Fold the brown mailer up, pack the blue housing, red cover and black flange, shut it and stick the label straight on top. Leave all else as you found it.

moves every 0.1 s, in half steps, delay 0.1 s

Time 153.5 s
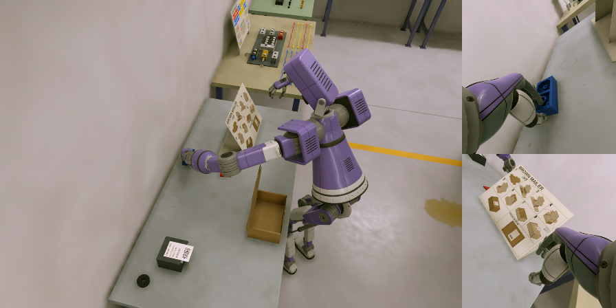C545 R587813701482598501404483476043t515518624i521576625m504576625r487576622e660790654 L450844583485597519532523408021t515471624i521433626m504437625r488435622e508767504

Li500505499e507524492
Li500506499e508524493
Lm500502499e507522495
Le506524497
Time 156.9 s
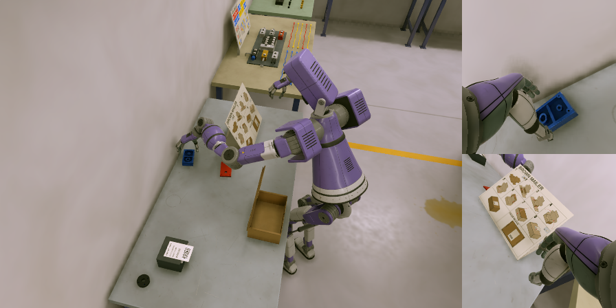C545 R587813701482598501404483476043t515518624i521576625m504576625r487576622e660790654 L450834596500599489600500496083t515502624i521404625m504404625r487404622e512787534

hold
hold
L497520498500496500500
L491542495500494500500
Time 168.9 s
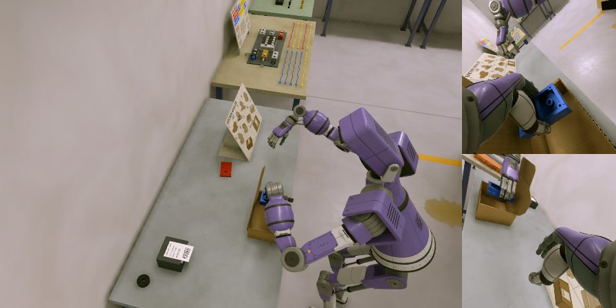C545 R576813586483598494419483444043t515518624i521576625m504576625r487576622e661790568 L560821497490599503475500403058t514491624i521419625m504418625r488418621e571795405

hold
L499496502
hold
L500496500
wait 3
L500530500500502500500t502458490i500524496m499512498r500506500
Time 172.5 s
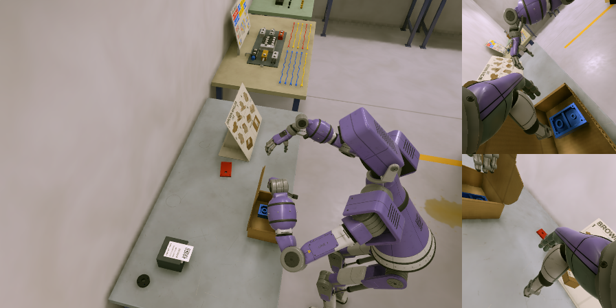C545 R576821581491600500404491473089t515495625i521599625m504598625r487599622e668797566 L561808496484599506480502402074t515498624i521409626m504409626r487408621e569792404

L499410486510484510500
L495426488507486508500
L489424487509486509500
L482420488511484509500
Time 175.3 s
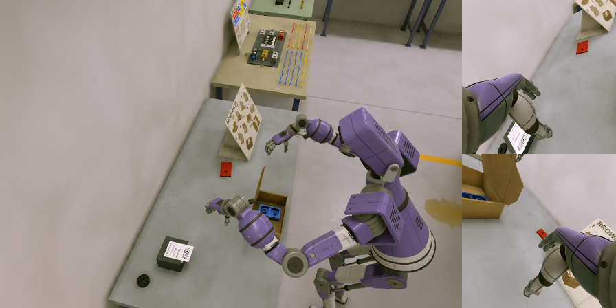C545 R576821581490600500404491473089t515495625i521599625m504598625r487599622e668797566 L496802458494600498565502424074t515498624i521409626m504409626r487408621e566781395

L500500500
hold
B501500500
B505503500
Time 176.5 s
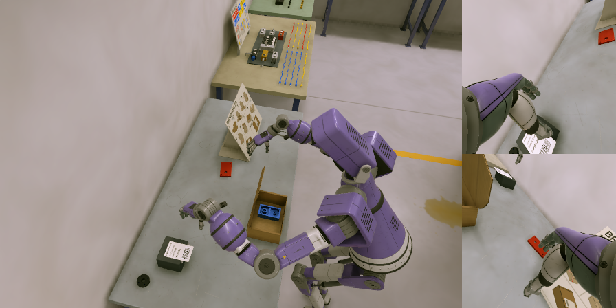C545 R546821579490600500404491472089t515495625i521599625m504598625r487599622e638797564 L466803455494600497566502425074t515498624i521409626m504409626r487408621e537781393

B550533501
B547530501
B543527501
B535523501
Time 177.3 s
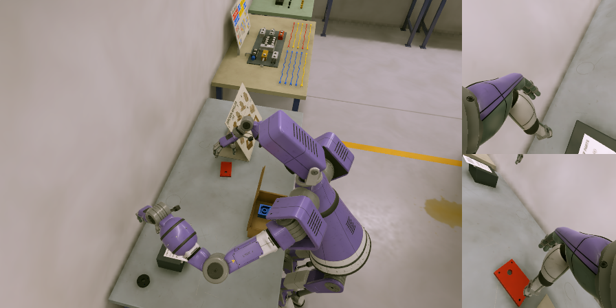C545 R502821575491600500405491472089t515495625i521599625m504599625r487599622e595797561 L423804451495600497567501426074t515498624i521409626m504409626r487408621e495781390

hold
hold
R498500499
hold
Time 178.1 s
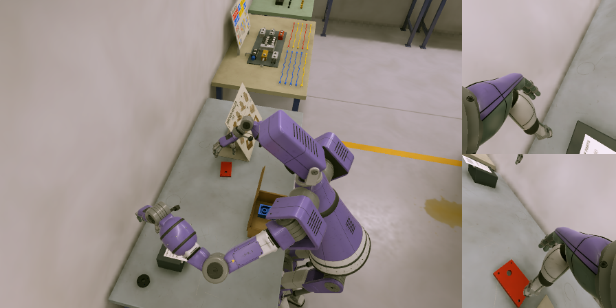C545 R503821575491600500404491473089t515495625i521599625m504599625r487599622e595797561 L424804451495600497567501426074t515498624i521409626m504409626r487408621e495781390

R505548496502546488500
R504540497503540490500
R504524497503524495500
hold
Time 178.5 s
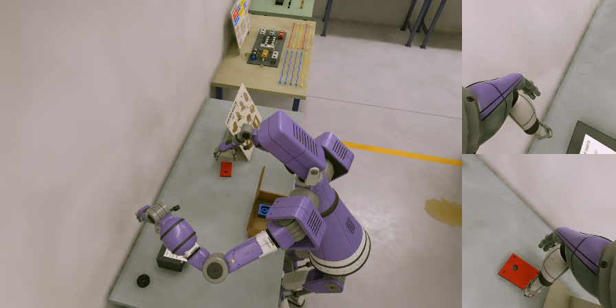C545 R504831575500600503400500504089t515495625i521599625m504599625r487599622e598801558 L424804451495600497567501426074t515498624i521409626m504409626r487408621e495781390

R500500500
hold
R500504500
R500530500498502499500
R500556500
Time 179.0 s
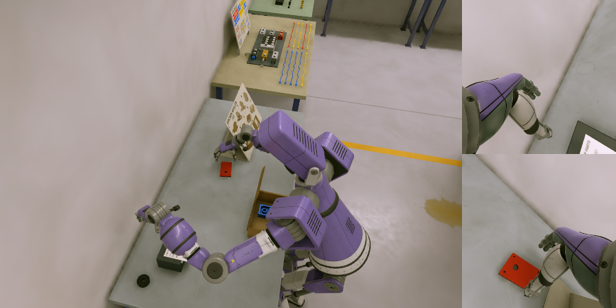C545 R504831575500600504400500505089t515495625i521599625m504599625r487599622e598802558 L424804451495600497567501426074t515498624i521409626m504409626r487408621e495781390

R500560500500502500500
R500556500
R500552500
R500546500
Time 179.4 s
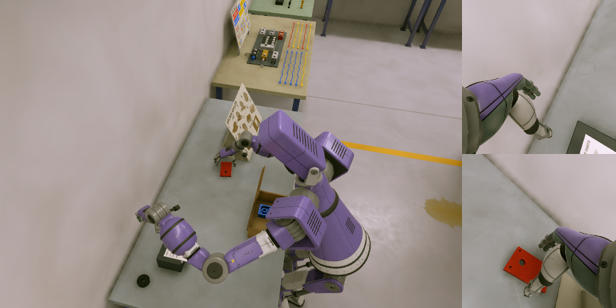C545 R504843575500600503400500507089t515495625i521599625m504599625r487599622e599806555 L424804451495600497567501426074t515498624i521409626m504409626r487408621e495781390

R501528498
hold
hold
hold
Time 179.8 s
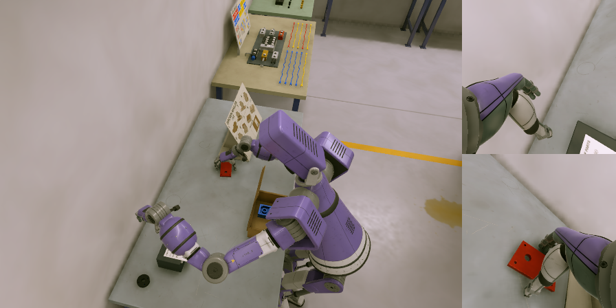C545 R504850575500600503400500507089t515495625i521599625m504598625r487599622e599807553 L424804451495600497567501426074t515498624i521409626m504409626r487408621e495781390

Rt500502500i500497500m500497500r500498500
Rt500504500i500495500m500495500r500496500
Rt500504500i500495500r500496500
Rt500504500i500495500m500495500r500496500
Rt500503500i500495500m500495500r500496500
Rt500503500i500495500m500495500r500496500
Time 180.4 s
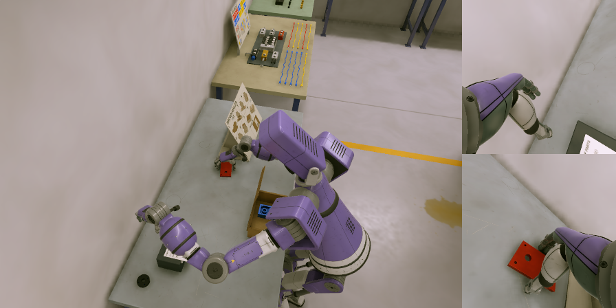C545 R504850575500600503400500507079t515500625i521593625m504594625r487595622e599807553 L424804451495600497567501426074t515498624i521409626m504409626r487408621e495781390

Rt500503500i500495500m500495500r500495500
Rt500503500i500495500m500495500r500495500
Rt500503500i500495500m500495500r500495500
Rt500503500i501495500m500495500r500495500
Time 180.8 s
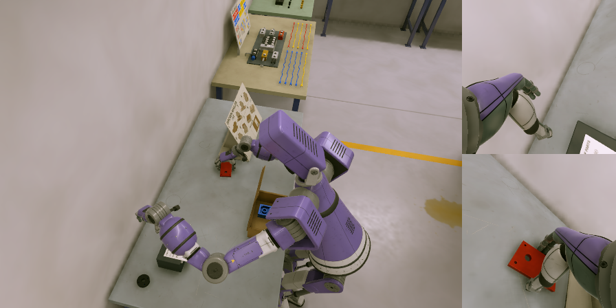C545 R504850575500600503400500507069t515504625i520586625m504589625r487589622e599807553 L424804451495600497567501426074t515498624i521409626m504409626r487408621e495781390

Rt500503500i501500500m500495500r500495500
Rt500503500m500495500r500495500
Rt500503500i500501500m500495500r500495500
Rt500506500i500495500m500499500r500499500
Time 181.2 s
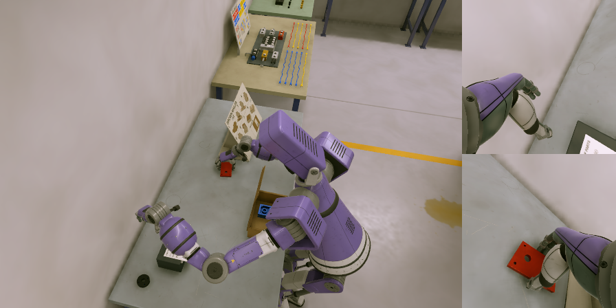C545 R504850575500600503400500507063t515506625i521584625m504583625r487583622e599807553 L424804451495600497567501426074t515498624i521409626m504409626r487408621e495781390

Rt501523498i500486499m500495499r500497500
Rt502537493i499478497m501491498r501495499
Rt502540491i499478496m501488497r501494499
Rt502541490i499475495m501485497
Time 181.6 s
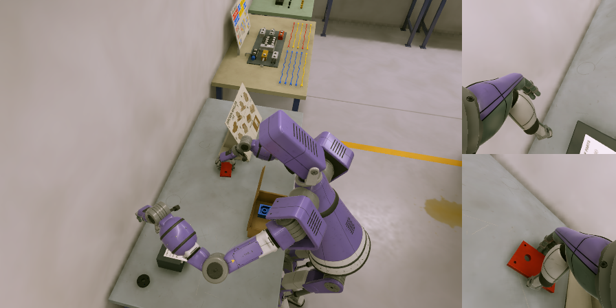C545 R504850575500600503400500507059t516509625i521583625m504583625r487582622e599807553 L424804451495600497567501426074t515498624i521409626m504409626r487408621e495781390

Rt501540490i500474495m500485497r500494499
hold
hold
R500482500 L493518471500488500500t500502500i500498500m500498500r500498500
R500460500 L486540442501476498500
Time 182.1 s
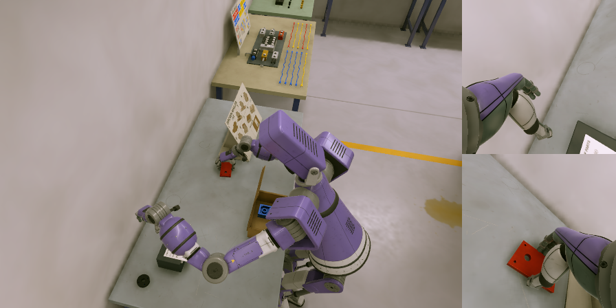C545 R504850575500600503400500507058t516509625i521582625m504582625r487581621e599807553 L423804450495600497567502426074t515498624i521409626m504409626r487408621e495781390

R497434501 L483550424501470498500
R500422500500498500500 L480554416501466498500
R504430500498494499500 L479554418501466498500
R507442499495490497500 L480558416500466500500
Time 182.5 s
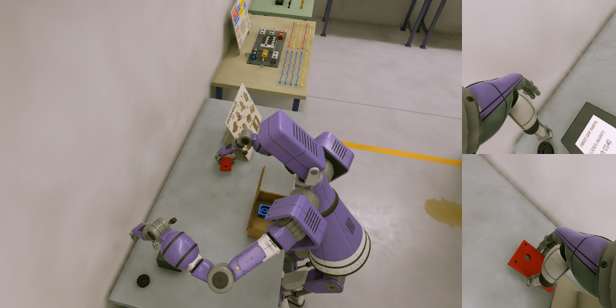C545 R504836575500600503400500506058t516510625i522582625m504582625r487578621e599804556 L419815433497600497583501444077t514499624i521407626m504407626r487407621e500783382

R516462495494488494500 L480556416500466500500
R524470493493484496500 L480556416501466498500
R533474491494484499500 L484546427500470500500
R536476493495486502500 L488538443500476500500
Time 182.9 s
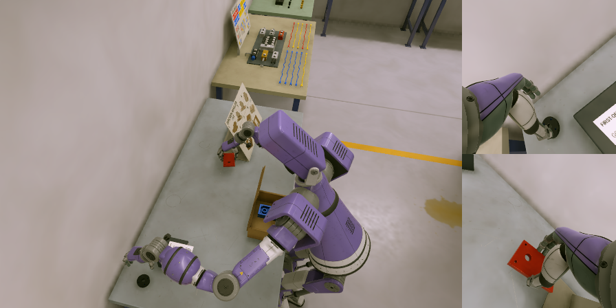C545 R509827573503600499400502495058t516510625i522582625m504582625r487578621e599800560 L415827415499600497594500467078t514499624i521407626m504407626r487407621e505786376

R540476495496486503500 L493522467500486500500
R540474497498488503500
R541470500499488506500
R540466502499488506500t500541489r501496500
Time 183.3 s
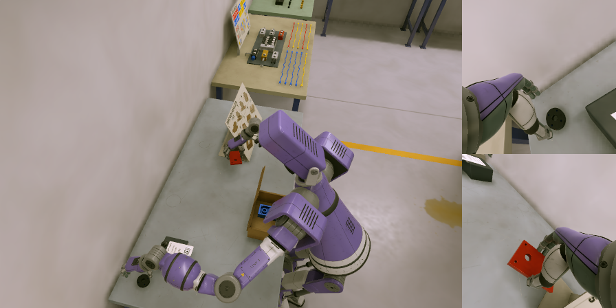C545 R517822572500600497401500485058t516510625i522582625m504582625r487578621e607798562 L414831409499600497597500475078t514499624i521407626m504407626r487407621e506786374

R537464507499490506500 L500500500
R536460509501490507500
R537454511501490510500
R535454515502492508500
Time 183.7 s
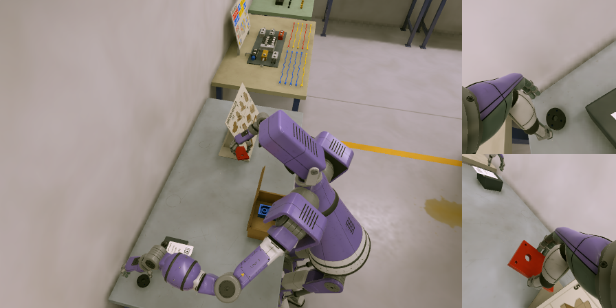C545 R525814573494600498403494477058t514510624i522582625m504583626r488579621e615795564 L414831409499600497597500475078t514499624i521407626m504407626r487407621e506786374

R524468511502494505500
Rt503541490m501484496r500496500
hold
hold
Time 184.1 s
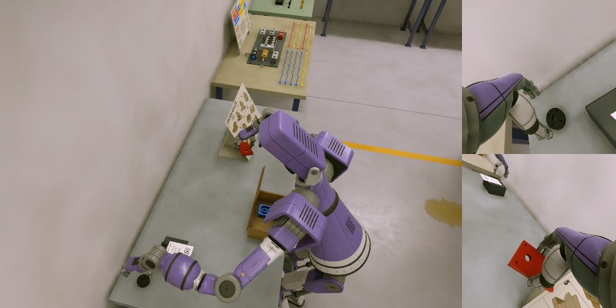C545 R529808575490600498404490474058t514510624i522582625m504583626r488579621e620792565 L414831409499600497597500475078t514499624i521407626m504407626r487407621e506786374

hold
hold
R502500501
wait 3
L501530498
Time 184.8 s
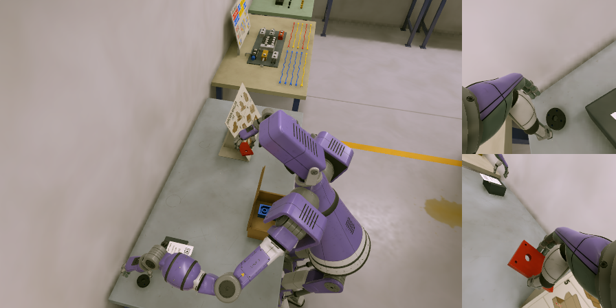C545 R529809575491600498404491474058t515509624i522582625m505583626r488579621e620792565 L414831409499600497597500475078t514499624i521407626m504407626r487407621e506786374

L501558498
L500564500
L500556500
L502552501
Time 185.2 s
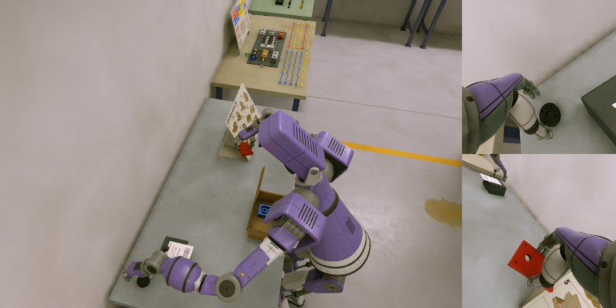C545 R529809575491600498404491474058t515509624i522582625m505583626r488579621e620792565 L414842409499600497597500475078t514499624i521407626m504407626r487407621e507790376

L500546500
Rt504541490i498475495 L500530500
hold
hold
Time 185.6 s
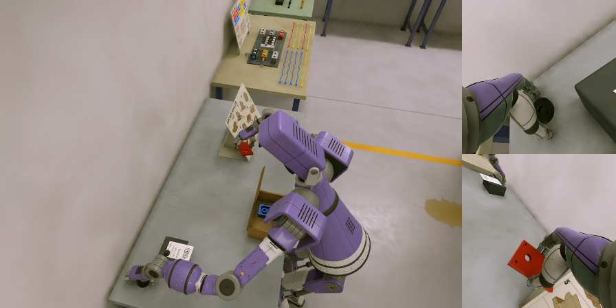C545 R529809575491600498404491474058t516509624i521582625m505582626r488578621e620792565 L414850409499600497597500475077t514499624i521407626m504407625r487407621e507793379

Lt501497500i500501500m500503500r500504500
Lt501495500i500504500m500505500r500506500
Lt500495500r500506500
Lt500495500i500504500m500505500r500506500
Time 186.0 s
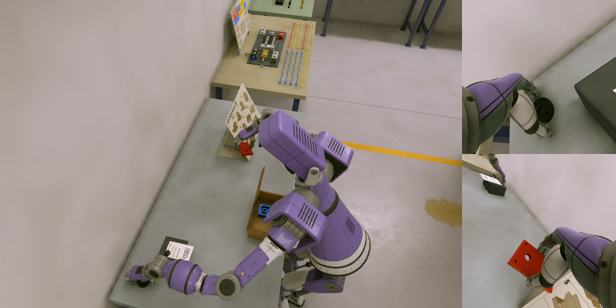C545 R529809575491600498404491474058t517509625i521582625m504582626r487578621e620792565 L414850409499600497597501475072t515496624i521409626m504409625r487411621e508793379

Lt500495500i500504500m500505500r500506500
Lt500495500i500504500m500505500r500505500
Rt501541490m500485496 Lt500495500i500504500m500505500r500505500
Lt500495500i500504500m500505500r500505500
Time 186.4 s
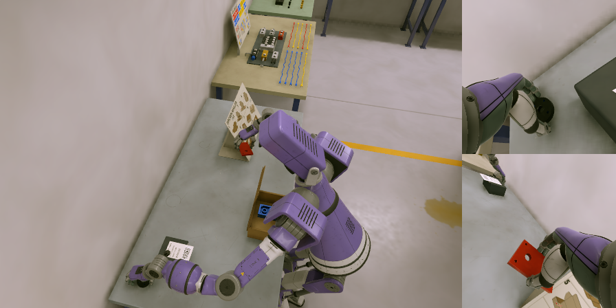C545 R529809575491600498404491474058t517509625i521582625m504582626r487578621e620792565 L414850409499600497597501475061t515490624i521412626m504415625r487418621e508793379

Lt500496500i500505500m500505500r500505500
Lt500496500m500505500r500505500
Lt500496500i500505500m500505500r500505500
Lt500496500i500505500m500505500r500505500
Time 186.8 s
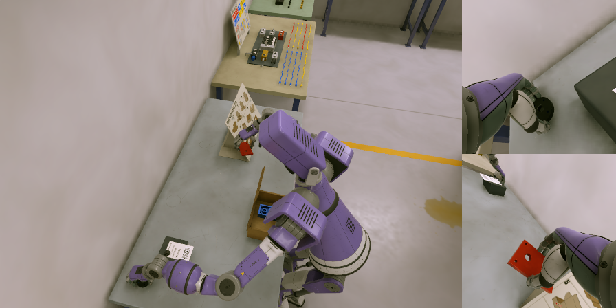C545 R529809575491600498404491474058t517509625i520582625m504582626r487578621e620792565 L414850409499600497597500475053t515487624i521416626m504421625r487424621e508793379

Lt500501500i500505500m499500500r500505500
Rt500541490i500475495 Li500505500m500499500r500504500
Li500505500r500504500
Li500505500r500504500
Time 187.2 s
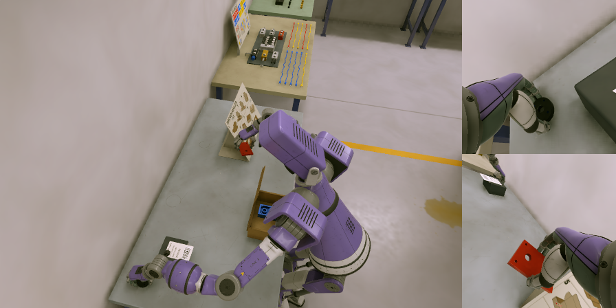C545 R529809575491600498404491474058t516509624i521582625m504582626r487578621e620792565 L414850409499600497597501475052t515488624i521420626m504421626r487430621e508793379

Lt500493499i500504499m500503499r500495500
Lt501477496i499512498m500507498
Lt503464491i499520496m500511497
Lt504461489i499524495m500512497
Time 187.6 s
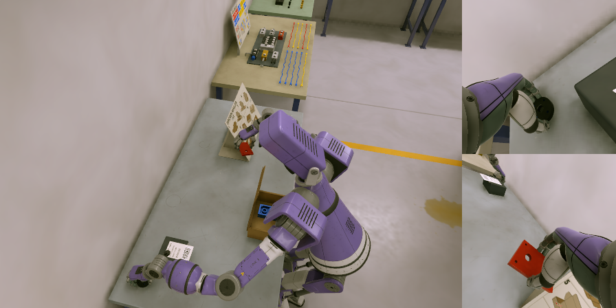C545 R529809575491600498404491474058t515509624i521582625m504582626r487578621e620792565 L414850409499600497597501475048t515484624i521421625m504422625r487427621e508793379

Lt504461488i499526494m500514496r500501500
Lm501515496r500502500
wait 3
R476512489501492498500 L500478500
R453526481501482498500 L500454500
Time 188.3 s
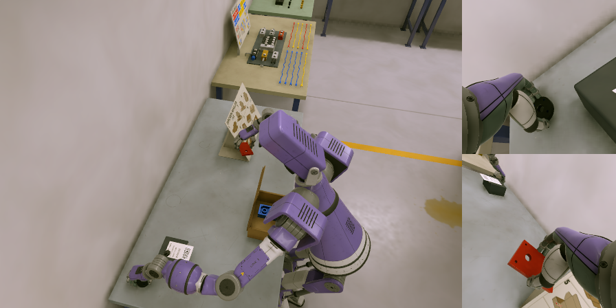C545 R529809575491600498404491474058t515509624i521582625m504582626r487578621e620792565 L414850409499600497597500475047t515483624i521421625m504422625r487428621e508793379

R448530478503480499500 L499430502
R456526480503482499500 L501418507500504500500
R475514488 L501426519500508500500
R491504495500496500500 L502444533500512500500
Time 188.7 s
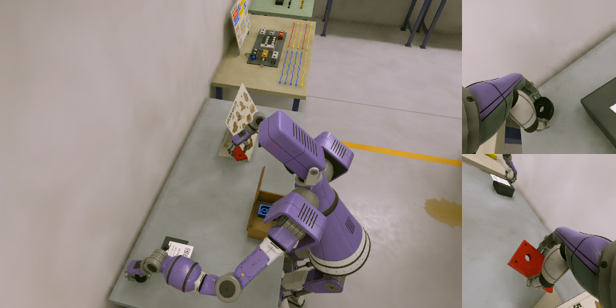C545 R519815571492600498408492461058t515509624i521582625m504582626r487578621e610795564 L414837410499600497597500474047t515483624i521421625m504423625r487428621e507789375

L506462547499518502500
L510468556499522502500
L516474562500522500500e490494510
L518480563502522501500
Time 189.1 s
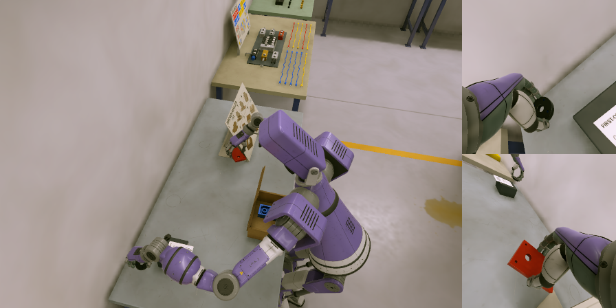C545 R518815571493600498409492460058t515509624i521582625m504582626r487578621e608795564 L415827420497600496592501462047t515483624i521421625m504423625r487428621e504787377

L520484564501522503500
L522488560500522500500
L522490556500522500500
L523492554502520501500
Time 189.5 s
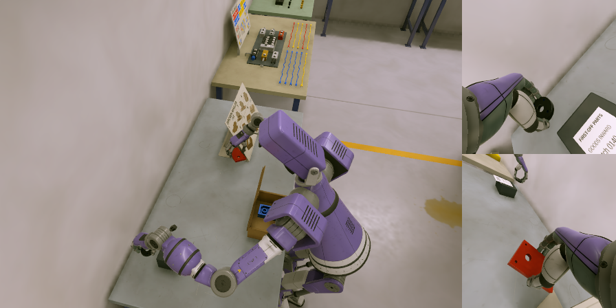C545 R518815571492600498409492460058t515509624i521582625m504582626r487578621e608795564 L420823433496600497585502447047t515483624i521421625m504423625r487428621e503787380

L524496555500520500500
L526496556499522502500
L526498556499522502500
L526498556500524500500
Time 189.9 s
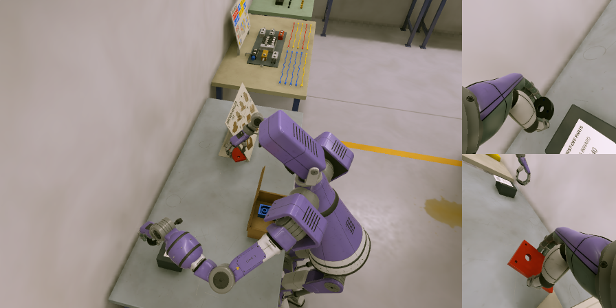C545 R518815571492600498409492460058t515509624i521582625m504582626r487578621e608795564 L425822445494600497576502435047t515483624i521421625m504423625r487428621e501788384

L524496555500526500500
L523496554500528500500
L520492550500530500500t502462487
L515490543498530499500
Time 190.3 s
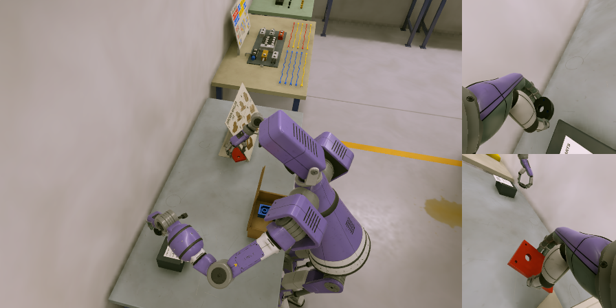C545 R518815571492600498409492460058t515509624i521582625m504582626r487578621e608795564 L430821457493600498561502421047t515483624i521421625m504423625r487428621e500789389

L508492527500520500500
Rt500541490m500484495
hold
L501500498500500500500
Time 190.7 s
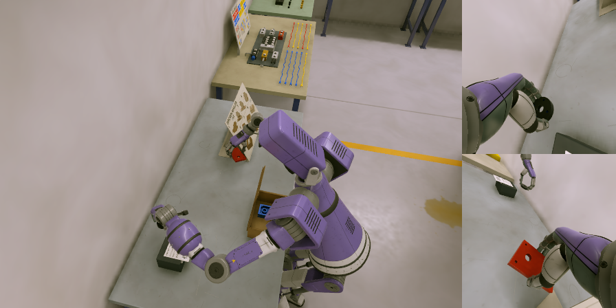C545 R518815571492600498409492460058t515509624i521582625m504582625r487578621e608795564 L432820463493600499549502413046t514483624i521421625m504422625r487428621e498789393

hold
hold
Lt505462488 B497499501
B490495505
B481489511
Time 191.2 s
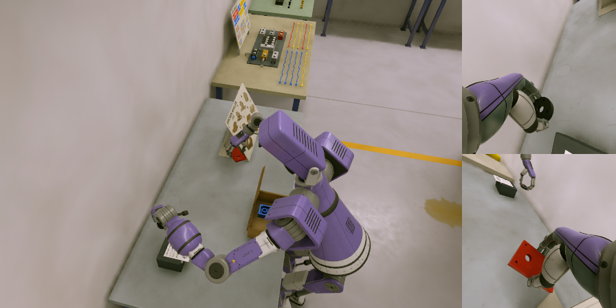C545 R518816570493600498409492460058t515509624i521582625m503582625r487578621e609795564 L432820463493600499549502413046t514483624i521421625m504422625r487428621e498789393

B471484516
B461479521
L505496498499500502500 B454475525
B449471528
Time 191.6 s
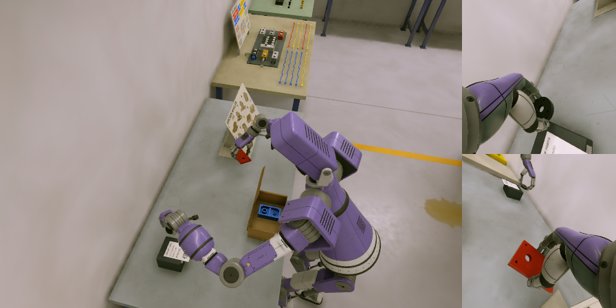C545 R526816567493600498411493456058t515509624i521582625m503582625r487578621e617795564 L445820455494600498553502415046t515483624i521421625m504422625r487428621e514789388

B445469530
B443468532
B443468532
L500498500 B446469530
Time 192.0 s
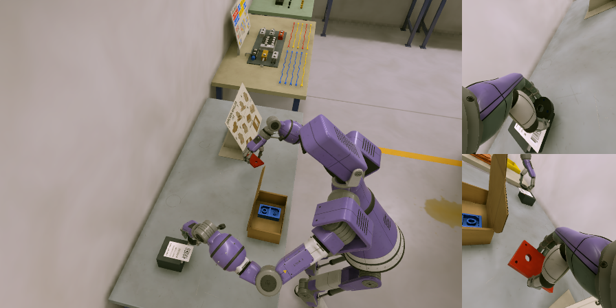C545 R543815560493600497415492448058t515509624i521582625m503582625r487578621e633795566 L473820441493600497561502420047t515483624i521421625m504422625r487428621e547789381

B450472527
B455475524
B463480520
B472484516
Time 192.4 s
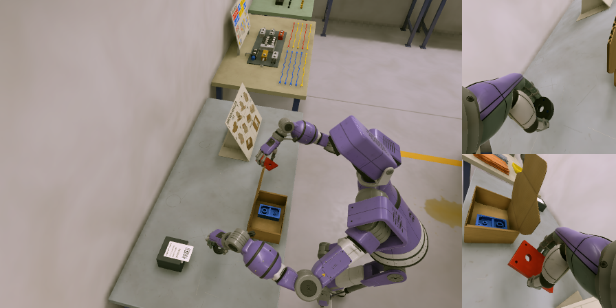C545 R560815555493600496420492441058t515509624i521582625m503582625r487578621e649795568 L500820431493600497567502426047t515483624i521421625m504422625r487428621e579789377

B481489511
B491495506
hold
hold
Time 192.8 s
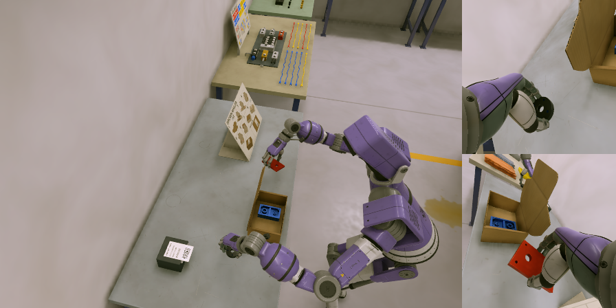C545 R567815553493600496422492438058t515509624i521582625m503582625r487578621e655795570 L511819428493600496570502428047t515483624i521421625m504422625r487428621e592789376

hold
Rt502541490m501484495r500497501
L502498501
hold
